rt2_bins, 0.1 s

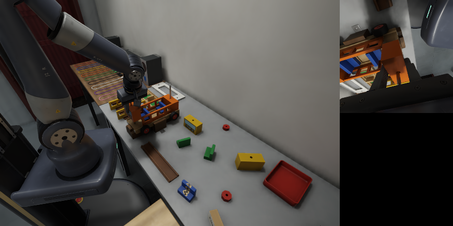R 261 187 163, -15 30 -94, -89 -46 0, 39. Base. Camera 337 -426 594, 12 78 -62, 99 -16 -2

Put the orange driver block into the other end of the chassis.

0 128 128 120 128 128 128 185 128 128 128
